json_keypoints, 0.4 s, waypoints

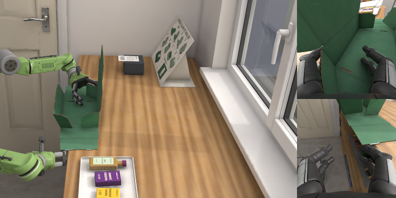R 485 -95 -29, 16 87 -46, 99 -13 9, 69, tips 18 -43 147, 18 43 146, -18 43 146, -18 -43 146. L 608 293 38, 53 -76 -37, -85 -50 -18, 80, tips 18 48 147, 18 -49 147, -18 -47 146, -18 48 146. Base. Camera 730 -1438 954, 8 88 -47, 100 -5 7
{"right": {"points": [465.6, -200.0, 26.8, 441.0, -89.4, -32.9, 529.1, -101.4, -24.5], "thumb": [18.5, -42.6, 146.5], "index": [18.4, 42.7, 146.4], "middle": [-18.4, 42.7, 146.2], "ring": [-18.4, -42.7, 146.3]}, "left": {"points": [544.8, 385.0, 82.5, 565.6, 268.2, 29.1, 650.8, 318.2, 47.3], "thumb": [18.4, 48.0, 147.0], "index": [18.4, -48.5, 146.8], "middle": [-18.4, -47.0, 146.0], "ring": [-18.4, 48.1, 146.5]}, "base": [0.0, 0.0, 0.000]}

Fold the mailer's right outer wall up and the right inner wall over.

{"right": {"points": [463.4, -166.4, 81.5, 441.5, -55.6, 21.0, 529.3, -67.8, 33.1], "thumb": [18.5, -42.7, 146.5], "index": [18.4, 42.8, 146.1], "middle": [-18.4, 43.2, 146.2], "ring": [-18.4, -43.1, 146.3]}, "left": {"points": [542.3, 376.2, 67.0, 565.6, 261.1, 12.7, 647.1, 309.0, 32.0], "index": [18.4, -45.1, 147.4], "middle": [-18.4, -48.0, 147.0], "ring": [-18.4, 63.7, 145.8]}, "base": [0.0, -0.1, 0.000]}
